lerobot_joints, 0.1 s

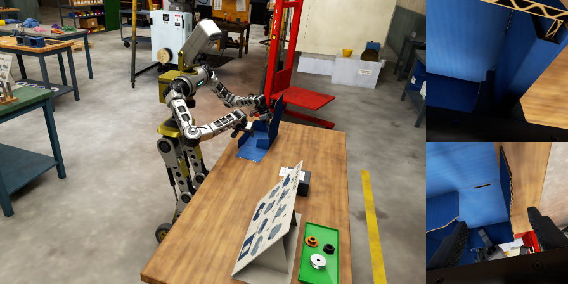R joints 53 43 -60 110 -94 65 -32, 417 -46 100, 4 65 -76, -100 6 -1, 80. L joints 30 30 -29 101 30 -89 -152, 524 217 30, 44 -3 -90, 7 100 0, 9. Torso joints 447. Base. Camera 766 -1634 887, -29 84 -47, 94 34 4
{"right_j1.pos": 53.1, "right_j2.pos": 42.7, "right_j3.pos": -60.2, "right_j4.pos": 109.7, "right_j5.pos": -94.0, "right_j6.pos": 65.2, "right_j7.pos": -31.5, "right_grip.pos": 72, "left_j1.pos": 30.2, "left_j2.pos": 30.1, "left_j3.pos": -29.3, "left_j4.pos": 101.5, "left_j5.pos": 29.6, "left_j6.pos": -88.5, "left_j7.pos": -152.4, "left_grip.pos": 8, "t1.pos": 447.5, "forward.pos": 0.0, "left.pos": 0.0, "turn_left.pos": 0.0}

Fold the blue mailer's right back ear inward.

{"right_j1.pos": 50.7, "right_j2.pos": 49.9, "right_j3.pos": -59.7, "right_j4.pos": 121.0, "right_j5.pos": -95.2, "right_j6.pos": 65.0, "right_j7.pos": -26.0, "right_grip.pos": 72, "left_j1.pos": 29.7, "left_j2.pos": 29.4, "left_j3.pos": -28.3, "left_j4.pos": 101.5, "left_j5.pos": 28.8, "left_j6.pos": -88.8, "left_j7.pos": -153.2, "left_grip.pos": 0, "t1.pos": 447.2, "forward.pos": 0.0, "left.pos": 0.1, "turn_left.pos": 0.0}
